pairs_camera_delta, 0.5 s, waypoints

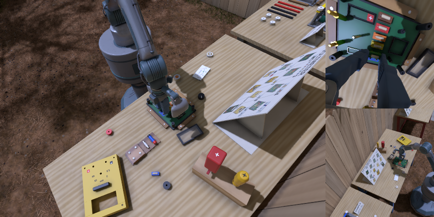R 12 8 782, 17 57 80, 64 56 -53, 29. Base. Camera 697, -13 -53 -84

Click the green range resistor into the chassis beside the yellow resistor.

position x=+3 y=+4 z=+6 grip=-11 | base forward=+0 left=+0 turn_left=+0.0
